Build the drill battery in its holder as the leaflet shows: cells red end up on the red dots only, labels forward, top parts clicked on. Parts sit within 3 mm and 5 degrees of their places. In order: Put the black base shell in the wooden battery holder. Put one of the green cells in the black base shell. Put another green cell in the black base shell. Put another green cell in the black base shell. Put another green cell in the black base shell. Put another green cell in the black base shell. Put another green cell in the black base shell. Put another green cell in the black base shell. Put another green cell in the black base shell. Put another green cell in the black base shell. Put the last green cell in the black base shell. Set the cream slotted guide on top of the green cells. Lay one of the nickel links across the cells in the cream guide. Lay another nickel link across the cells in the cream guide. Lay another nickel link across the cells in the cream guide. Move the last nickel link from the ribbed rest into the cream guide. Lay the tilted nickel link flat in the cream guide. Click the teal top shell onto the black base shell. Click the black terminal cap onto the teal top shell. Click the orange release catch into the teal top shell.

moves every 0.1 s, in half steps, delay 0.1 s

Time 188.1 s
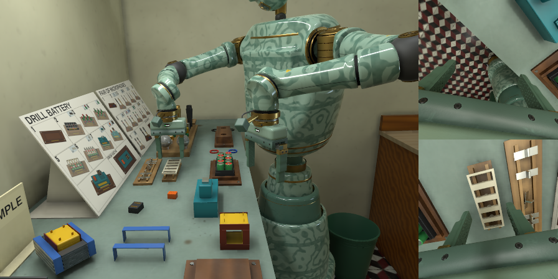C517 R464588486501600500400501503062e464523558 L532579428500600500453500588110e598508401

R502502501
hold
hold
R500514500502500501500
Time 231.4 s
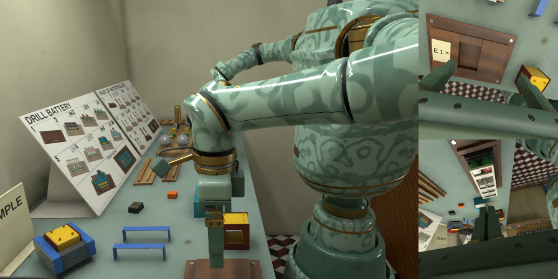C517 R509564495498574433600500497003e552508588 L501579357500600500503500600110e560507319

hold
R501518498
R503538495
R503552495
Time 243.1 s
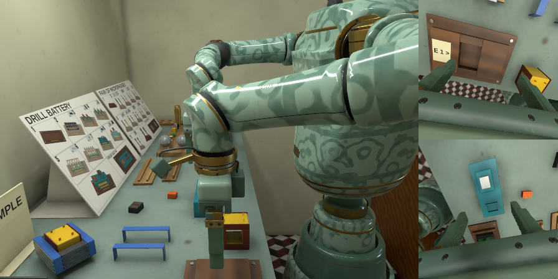C517 R496573432500600500400500503077e505506503 L501579357500600500503500600110e560507319

R497516496
hold
hold
R502500501500500500500
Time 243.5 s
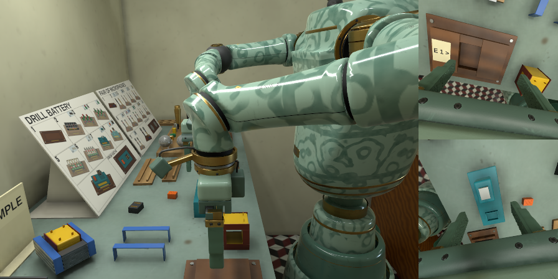C517 R495576430499600499400499503077e506509501 L501579357500600500503500600110e560507319

hold
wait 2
R499522502
R498546504501500498500
R501564503
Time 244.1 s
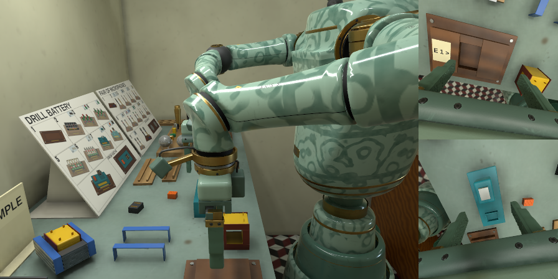C517 R495578430499600499400499503077e506511501 L501579357500600500503500600110e560507319

R502570501
R502560501
R500542500
R500526500
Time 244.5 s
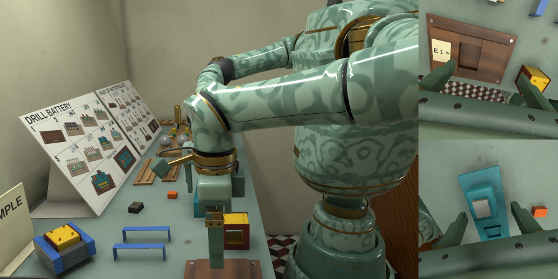C517 R495593430500600500400500503077e508520499 L501579357500600500503500600110e560507319

R502516501
hold
hold
hold
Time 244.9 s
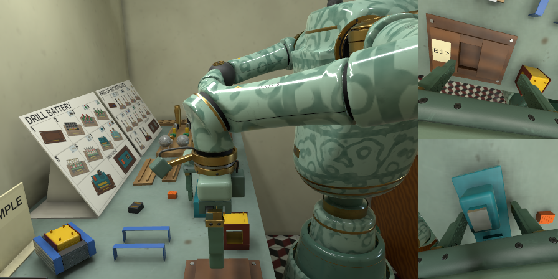C517 R495597430500600500400500503077e509523499 L501579357500600500503500600110e560507319

R500498500500500500460
R500500500500500500460
R500500500500500500460
R502500501500500500490
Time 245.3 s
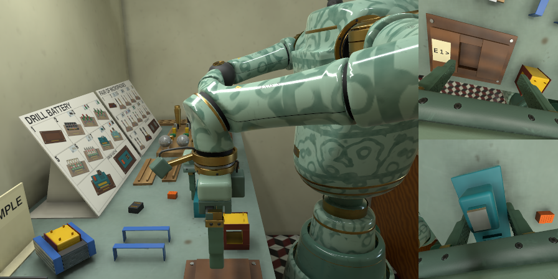C517 R495597430500600500400500503059e509523499 L501579357500600500503500600110e560507319

R502488501500500500490
R500468500500500500490
R500458500499496502500
R502462501500490500500
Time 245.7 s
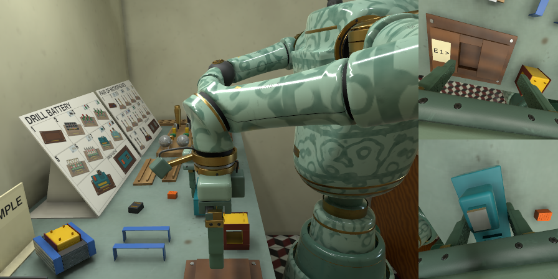C517 R495594430500600500400500503058e508521499 L501579357500600500503500600110e560507319

R500470500500480500500
R500474500500470500500
R499476502500466500500
R500478500500464500500
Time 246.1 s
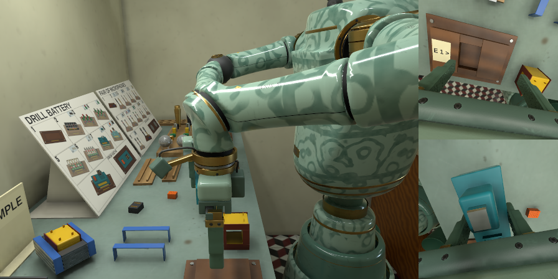C517 R495587430500600499401500488058e507517500 L501579357500600500503500600110e560507319

R502478501500462500500
R502476501500462500500
R502476501500464500500
R502480501500464500500
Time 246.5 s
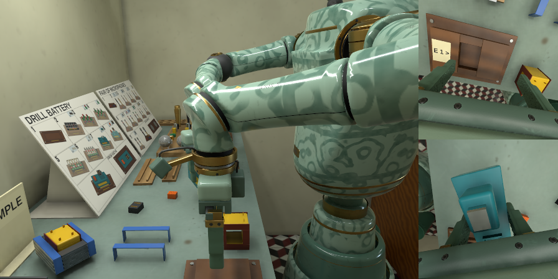C517 R495582430500600499408500461058e507516501 L501579357500600500503500600110e560507319

R503482504500464500500
R503482504500464500500
R504484506500464500500
R506486507500464500500
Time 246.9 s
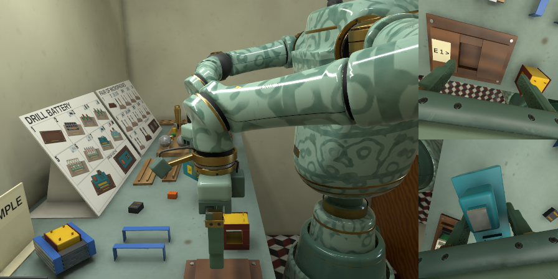C517 R495578431500600499423500437058e506515502 L501579357500600500503500600110e560507319

R506488510500464500500
R508490511500464500500
R508490511500464500500
R509492513500464500500
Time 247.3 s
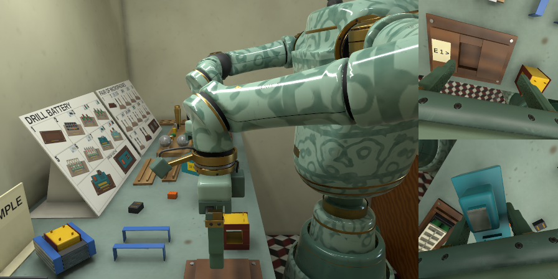C517 R497575433500600499447500415058e506515505 L501579357500600500503500600110e560507319

R510494516500464500500
R512496517500464500500
R512498517500464500500
R512498517500464500500
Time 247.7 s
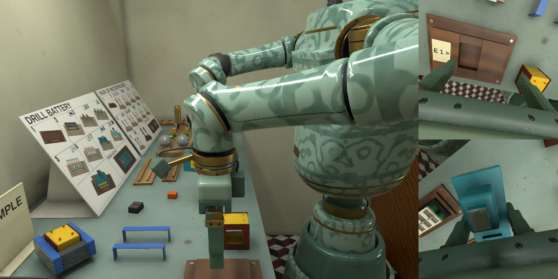C517 R498574436500600499469499405058e506516508 L501579357500600500503500600110e560507319

R511498519500464500500
R513500519502464501500
R513500519502464501500
R513500519501464498500
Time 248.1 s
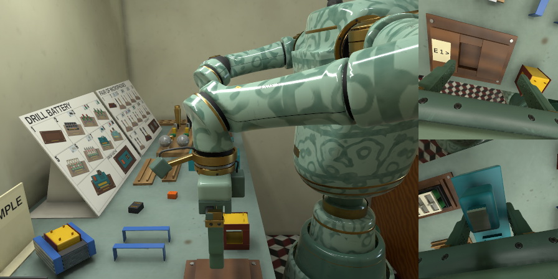C517 R501574440500600500497500400058e506518512 L501579357500600500503500600110e560507319

R513500519501464498500
R513498519500464500500
R512498517500464500500e505518518
R512500517500464500500
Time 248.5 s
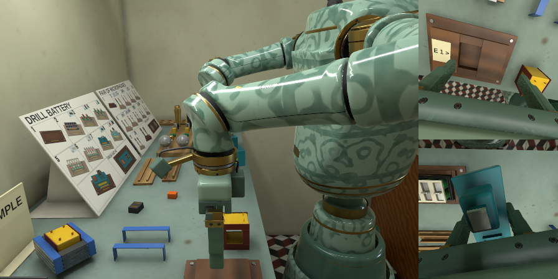C517 R504574444500600500525500403058e506520516 L501579357500600500503500600110e560507319

R513500519500464500500
R513498519500464500500
R513500519500464500500
R514500518500464500500
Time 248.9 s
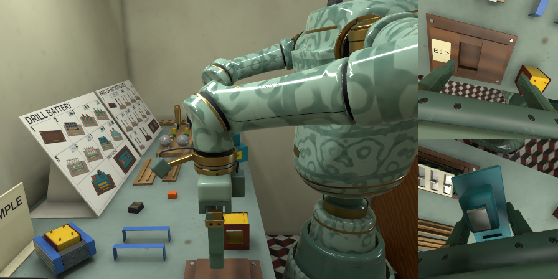C517 R506574448500600500551500414058e507523520 L501579357500600500503500600110e560507319

R514500518501464498500
R513500519501464498500
R513498519500464500500
R511498519500464500500
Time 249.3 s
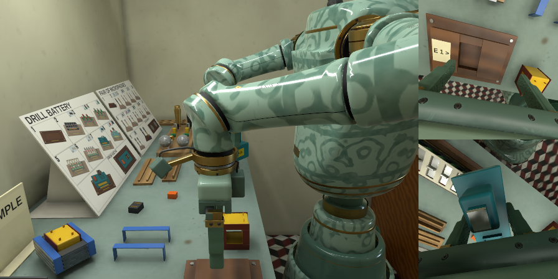C517 R509574452501600500573500432058e508525524 L501579357500600500503500600110e560507319

R511500519500462500500
R513500519500464500500
R513500519502464501500
R514500518502464501500e507516512
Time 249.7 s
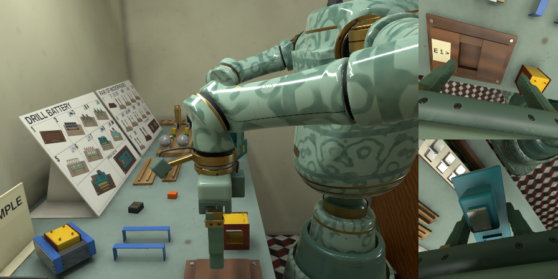C517 R512574457500600500591500458058e509528529 L501579357500600500503500600110e560507319

R514500518500464500500
R511498519500464500500
R512498517500468500500
R509500513500474500500
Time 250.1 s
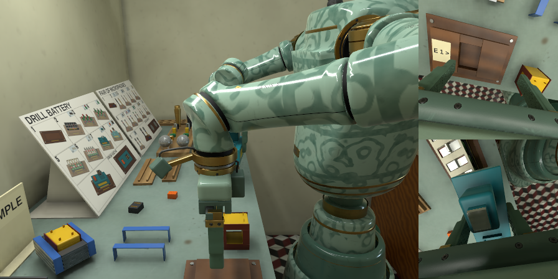C517 R514574460500600500598500482058e511531532 L501579357500600500503500600110e560507319

R506500510501482498500
hold
hold
hold
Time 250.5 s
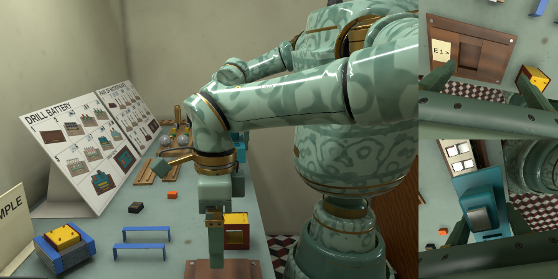C517 R516574462501600500600499496058e512532533 L501579357500600500503500600110e560507319

R496506514
R489512528
R486516535
R486516535501498503500
